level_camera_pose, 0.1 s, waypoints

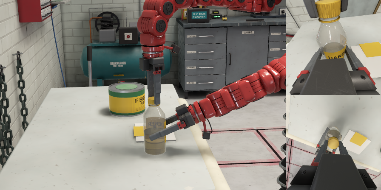R 26 395 1391, 1 100 0, -39 0 92, 36. L 21 509 1392, -91 41 1, 1 -1 100, 70. Camera 1501, -1 26 96, 100 2 0
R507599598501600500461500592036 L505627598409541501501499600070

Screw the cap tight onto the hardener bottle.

R506599598500600500556500583001 L505627598409541501501499600061
